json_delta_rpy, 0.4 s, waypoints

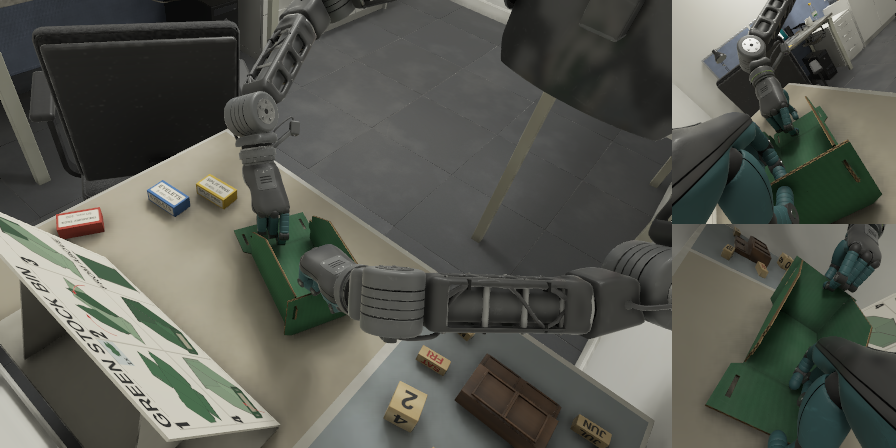R 475 -273 804, 3 8 -100, 42 91 8, 31, tips 16 15 108, 16 77 107, 6 44 74, -10 40 66. L 547 -78 885, -3 -19 -98, 21 96 -19, 0, tips 17 -33 107, 20 -48 106, 6 -45 63, -10 -43 56. Base. Camera 897 191 1503, -55 -42 -72, -70 70 13

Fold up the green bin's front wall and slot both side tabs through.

{"right": {"position": {"x": 2.0, "y": 11.0, "z": 22.9}, "rotation": {"roll": 7.5, "pitch": -3.3, "yaw": -0.2}, "grip": 0.17, "thumb": {"thumb_x": 1.3, "thumb_y": 3.1, "thumb_z": -1.7}, "index": {"index_x": 0.3, "index_y": 0.7, "index_z": -0.3}, "middle": {"middle_x": 0.0, "middle_y": 0.0, "middle_z": 0.1}, "ring": {"ring_x": 0.0, "ring_y": 0.0, "ring_z": 0.2}}, "left": {"position": {"x": -2.9, "y": -0.7, "z": -7.4}, "rotation": {"roll": -0.2, "pitch": 0.3, "yaw": -0.1}, "thumb": {"thumb_x": 0.1, "thumb_y": -13.1, "thumb_z": -8.0}, "index": {"index_x": 5.1, "index_y": 18.0, "index_z": -18.0}, "middle": {"middle_x": 0.0, "middle_y": 0.0, "middle_z": -0.1}, "ring": {"ring_x": -0.7, "ring_y": 0.3, "ring_z": -0.3}}, "base": {"forward": -0.2, "left": -0.1, "turn_left": 0.0}}
